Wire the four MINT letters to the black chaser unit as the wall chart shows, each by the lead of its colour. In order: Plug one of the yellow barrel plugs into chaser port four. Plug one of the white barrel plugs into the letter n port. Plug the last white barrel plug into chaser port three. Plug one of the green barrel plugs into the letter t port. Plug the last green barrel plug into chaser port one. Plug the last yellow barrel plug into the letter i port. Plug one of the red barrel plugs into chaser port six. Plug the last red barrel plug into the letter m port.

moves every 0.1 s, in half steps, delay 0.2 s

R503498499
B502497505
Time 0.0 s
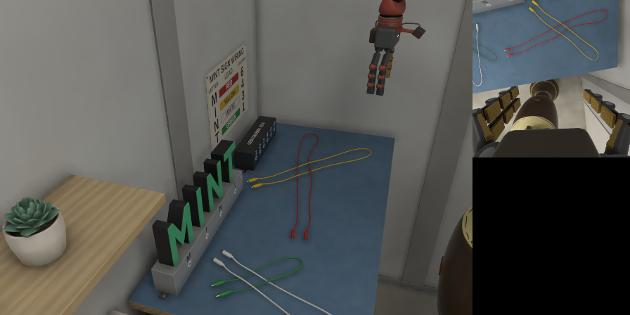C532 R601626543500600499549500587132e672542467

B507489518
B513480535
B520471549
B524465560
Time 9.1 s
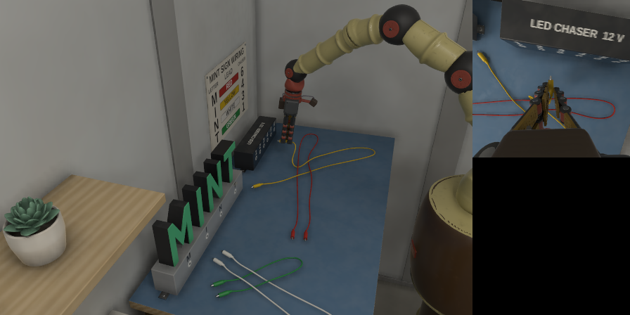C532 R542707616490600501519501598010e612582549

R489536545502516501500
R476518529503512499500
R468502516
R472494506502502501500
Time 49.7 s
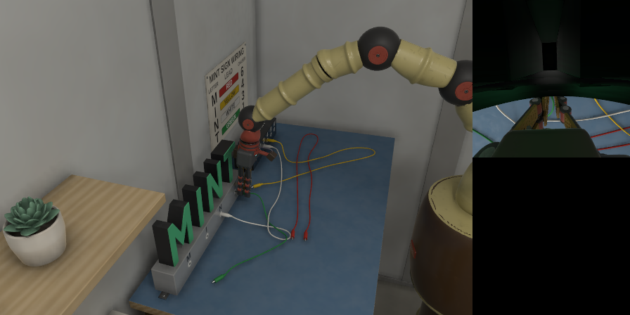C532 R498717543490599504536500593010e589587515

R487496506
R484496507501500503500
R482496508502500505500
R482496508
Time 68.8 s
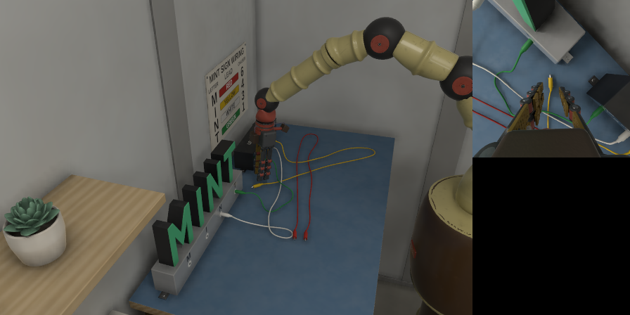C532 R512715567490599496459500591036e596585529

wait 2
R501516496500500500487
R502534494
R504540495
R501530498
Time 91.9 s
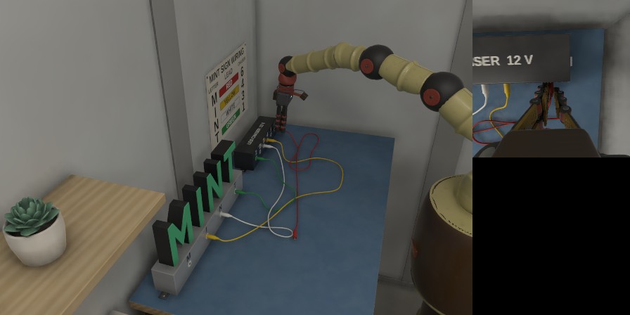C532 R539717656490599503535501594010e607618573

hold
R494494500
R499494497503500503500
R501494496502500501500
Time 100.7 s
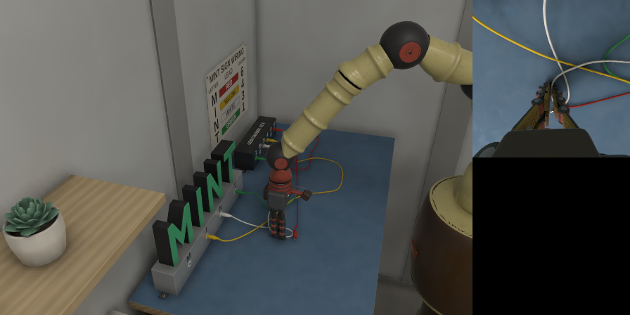C532 R524726498500600500537500593003e596579494

hold
hold
hold
hold
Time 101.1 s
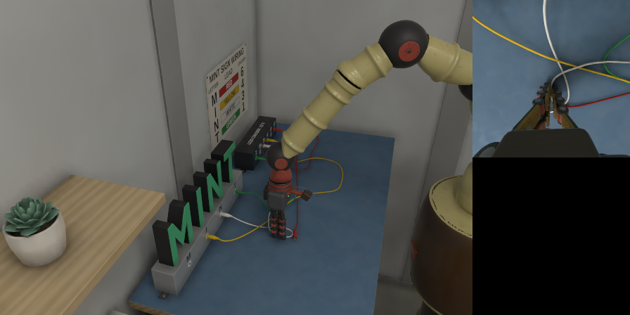C532 R524726498500600500537500593003e595579494

R494490493
R483480483
R467480468
R463490462
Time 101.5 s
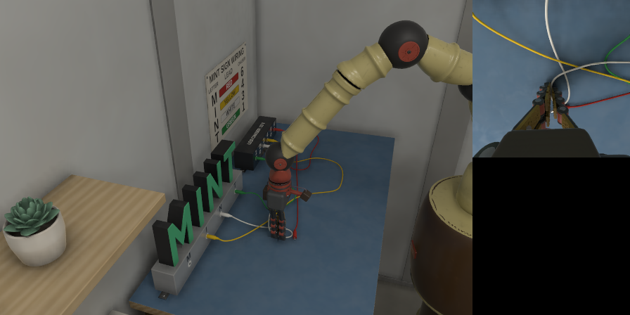C532 R523725497500600500537500593003e595579494

R471504470
R482510485
R496508494499500502500
R499500497499500502519
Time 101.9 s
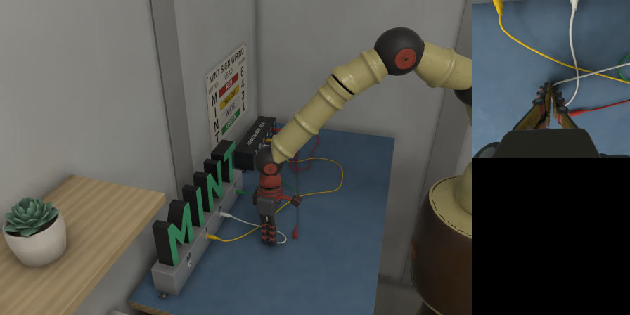C532 R515725490501600500538499593003e592581490

R502496501499500502500
R502496501
hold
hold
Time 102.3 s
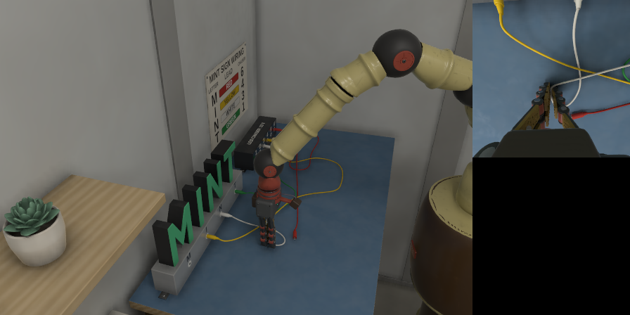C532 R515726490500600500538500593007e591582489

hold
hold
hold
R504480501500500500514
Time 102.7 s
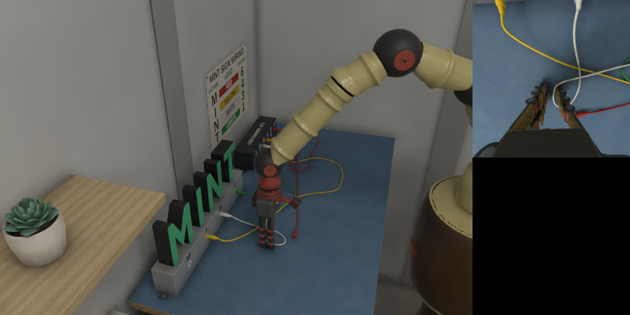C532 R515725490500600500538500593021e591582489

R506460502500498500500
R507454505499488502500
R512462507499478502500
R510470506501468503500
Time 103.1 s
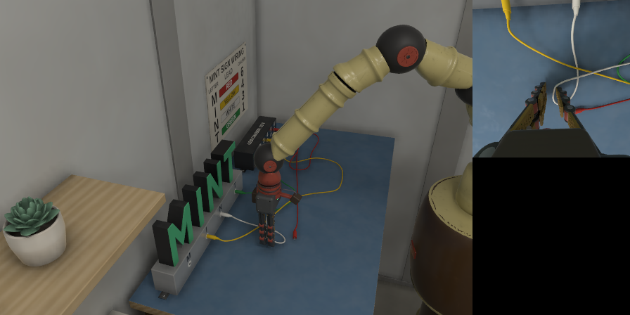C532 R515720490500600500536500593022e593580489

R509476505502464501500
R510480506500462500500
R513482509499462502500
R515482510501462503500
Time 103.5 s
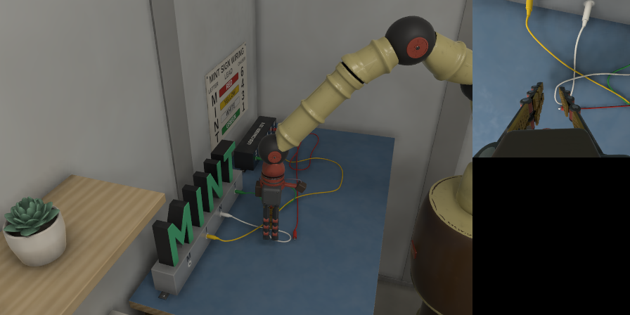C532 R517715491499600500512500599036e597575490

R516484508501462503500
R516488508499462502500
R513488509499462502500
R515490510499462502500
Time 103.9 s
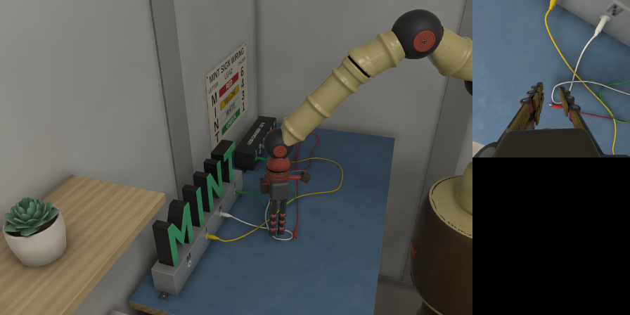C532 R520712492497600500483500599036e601572491

R518492509499462502500
R518494509499462502500
R518494509499462502500
R518496509497462501500
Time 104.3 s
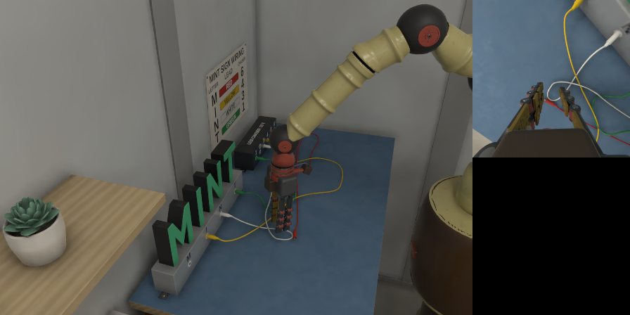C532 R523710494495600498455500589036e604570492

R517496511497462501500
R517496511499462502500
R517498511499460502500
R518498509497460501500
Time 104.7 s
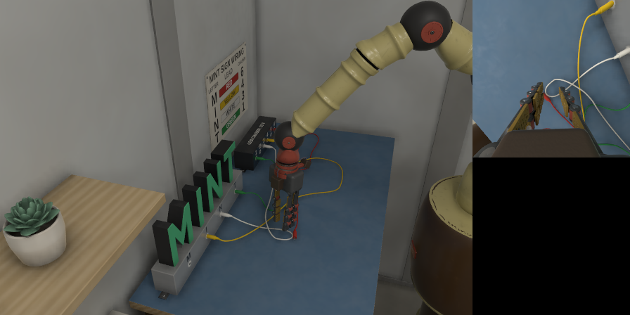C532 R526710496495600495431500573036e606569494

R520500510497462501500
R519500512499462502500
R520502510498462499500
R518504509498464499500
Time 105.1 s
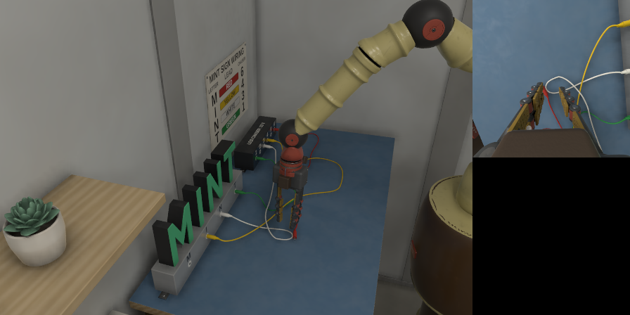C532 R530711498496600492413500549036e608568496

R515506510497466501500
R513506509497472501500
R514504508500478500500
R513504505500484500500
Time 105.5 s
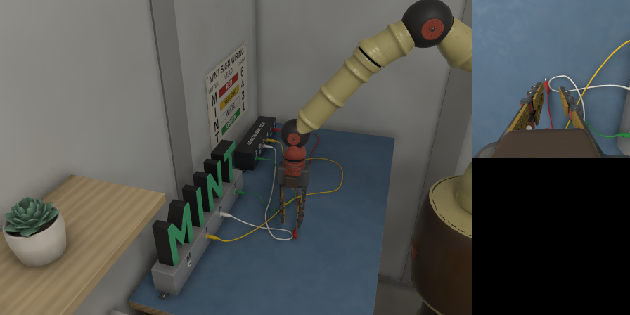C532 R533712500498599490403500524036e608568497

R511506504500490500500
R510506506500494500500
R510506506
R509504505
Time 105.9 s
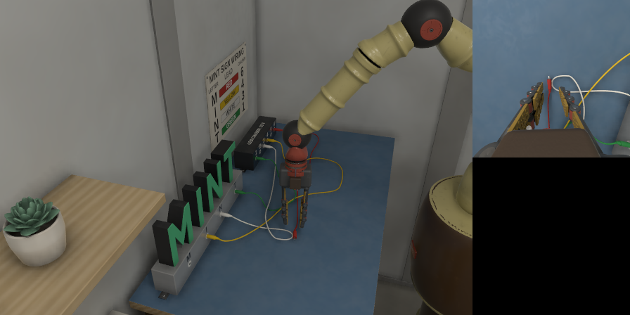C532 R535714501499599490401500513036e608568498

hold
hold
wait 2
R506504511504500500489
R509510521511500500500
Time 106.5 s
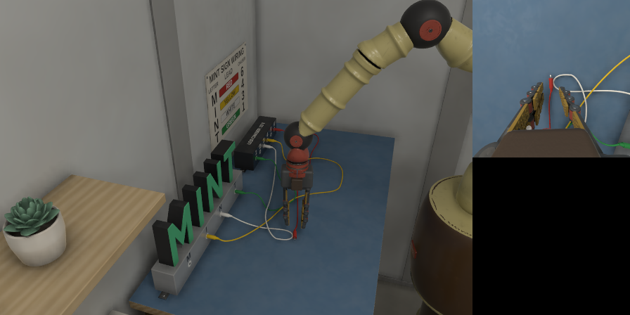C532 R536715501499599490401500513036e608569498

R510516523513502499500
R508518523513502499500
R507522522509500499500
R504522517
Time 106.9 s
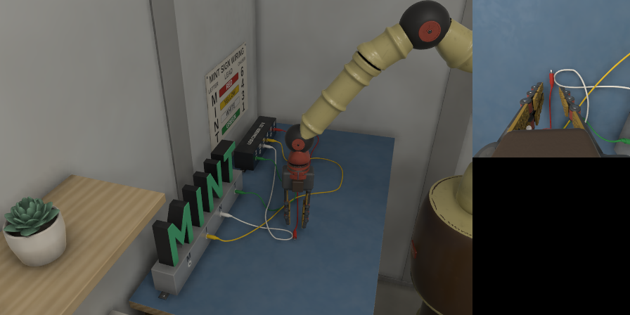C532 R537718505500600496401500513035e607570498

R504520512
R504518506
R504512501
R503506499
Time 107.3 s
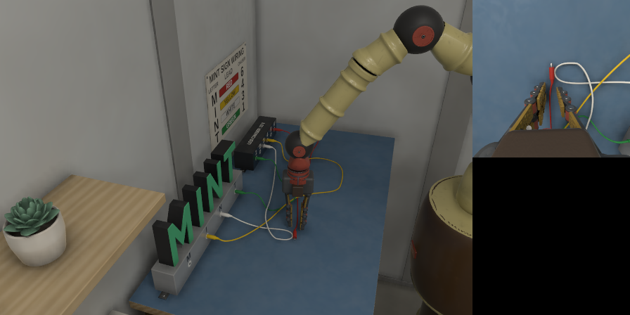C532 R538723508500600500401500513025e604572499

R500500494
R500500489
R500500483
R500500478
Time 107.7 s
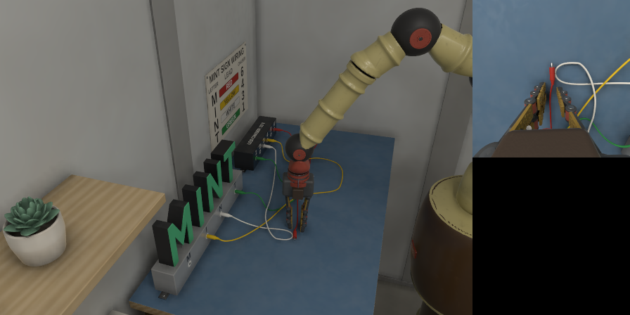C532 R538725508500600500401500513024e603573499

R500500477
R500500478
R501500481
R499500485
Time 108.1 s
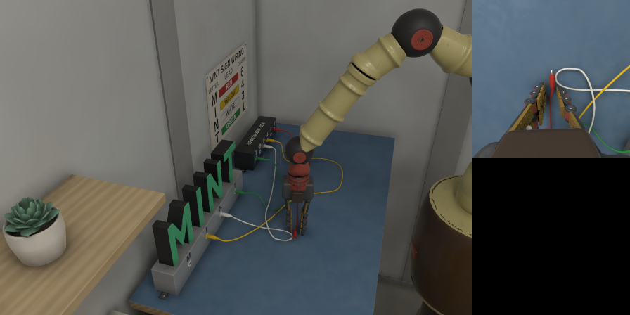C532 R537725504500600500401500513024e603574497

R501500492
R501500496
hold
hold
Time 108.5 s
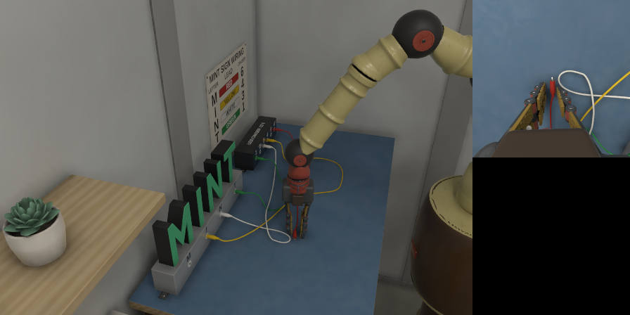C532 R537725500500600500401500513025e603574495

R501500503493500502497
R501500503489500502500
R500500504488502504500
R499502504490500505500
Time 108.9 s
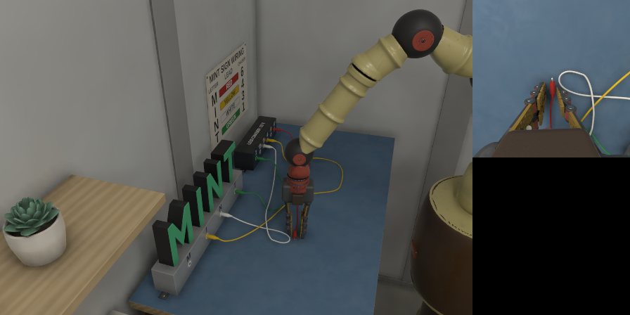C532 R537725500500600497401500513025e603574496

R499502504492500503500
R496502505
Re484504507
R496504505499498502478
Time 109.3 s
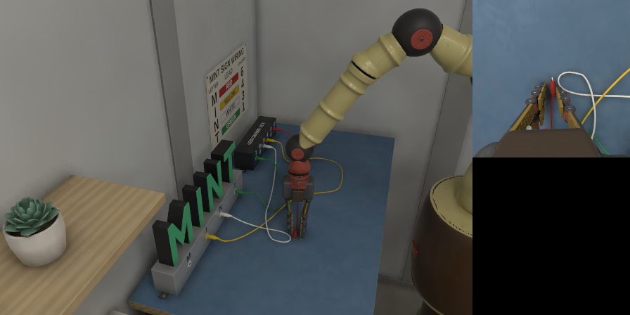C532 R537725501499599490401500514022e603574499

hold
hold
R499502502499500504500
hold
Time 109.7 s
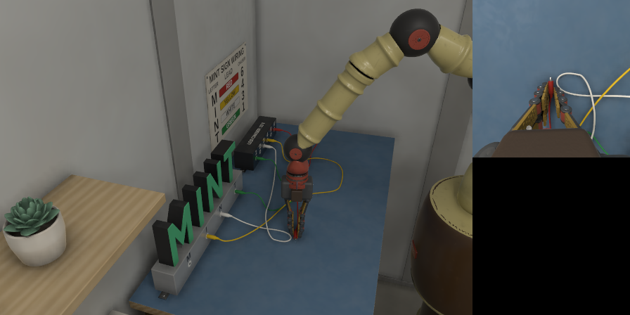C532 R537725501500599490401501514011e602574499

hold
hold
hold
R494486500499504502500
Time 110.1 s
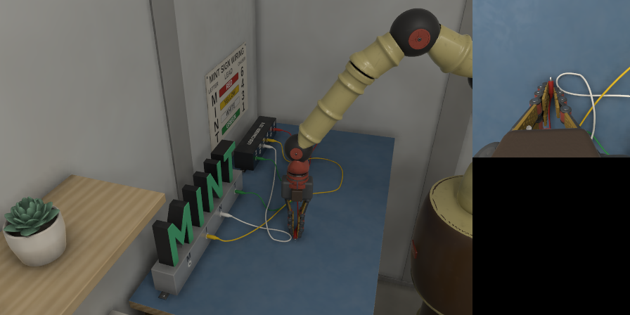C532 R537725501499599490401500514010e602574499

R486470492499510502500
R478452485499520502500
R472444478500528500500
R465444474500534500500
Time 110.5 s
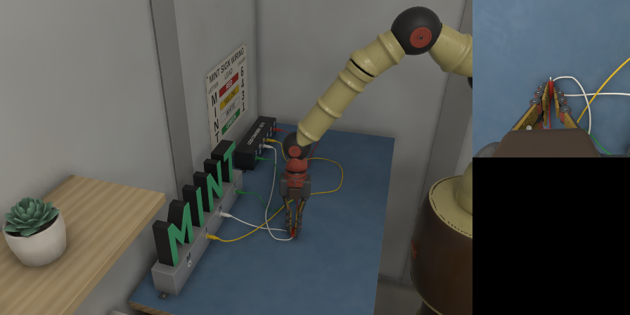C532 R534721500498599490402500519010e603573498

R460450470500538500500
R457460466500538500500
R455466466499538502500
R458474465499538502500
